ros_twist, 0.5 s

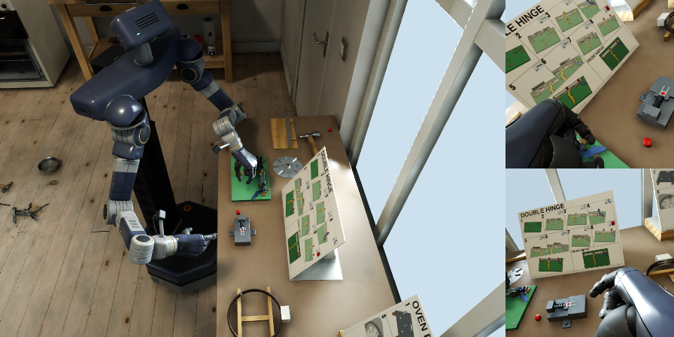R 399 -355 1029, -10 75 -65, 99 13 1, 52, tips 15 1 125, 15 91 126, 6 44 74, -10 40 66, -21 39 59. L 418 -36 969, -2 -20 -98, -100 6 1, 9, tips 15 -30 124, 15 -64 125, 7 -44 74, -10 -40 66, -22 -39 60. Base. Camera 807 -908 2077, -25 63 -74, 93 37 0

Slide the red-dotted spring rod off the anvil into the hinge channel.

right_twist: {linear: {x: 0.073, y: 0.109, z: -0.063}, angular: {x: -0.59, y: -0.11, z: 0.26}}
right_gripper: {position: 0.020}
right_thumb: {thumb_x: 0.000, thumb_y: 0.034, thumb_z: 0.000}
right_index: {index_x: 0.000, index_y: -0.037, index_z: 0.001}
right_middle: {middle_x: 0.000, middle_y: 0.000, middle_z: 0.000}
right_ring: {ring_x: 0.000, ring_y: 0.000, ring_z: 0.000}
right_little: {little_x: 0.000, little_y: 0.000, little_z: 0.000}
left_twist: {linear: {x: -0.018, y: 0.225, z: 0.040}, angular: {x: -0.41, y: 0.02, z: -0.01}}
left_gripper: {position: 0.009}
left_thumb: {thumb_x: 0.000, thumb_y: 0.000, thumb_z: 0.000}
left_index: {index_x: 0.000, index_y: 0.000, index_z: 0.000}
left_middle: {middle_x: 0.000, middle_y: 0.000, middle_z: 0.000}
left_ring: {ring_x: 0.000, ring_y: 0.000, ring_z: 0.000}
left_little: {little_x: 0.000, little_y: 0.000, little_z: 0.000}
cmd_vel: {linear: {x: 0.000, y: 0.000}, angular: {z: 0.000}}
